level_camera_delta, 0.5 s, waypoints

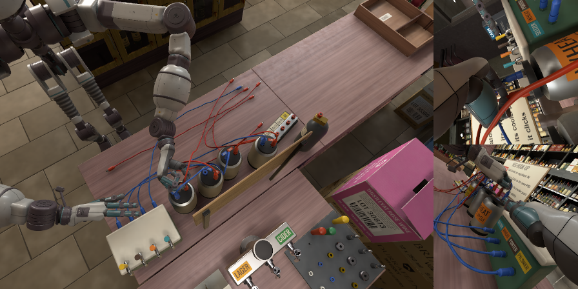R -357 1033 141, 47 88 -1, 88 -47 4, 36, tips 73 128 92, 38 178 119, 6 190 126. L -77 922 232, 79 12 -60, 58 15 80, 0, tips 23 -49 133, 28 -65 136, 9 -56 78. Base. Camera 1184, 4 91 40, 100 -4 0

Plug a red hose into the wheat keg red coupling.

R502501498500500500500t499501500 L500505500500500500501t504482489i504519487m500500500 B500500500
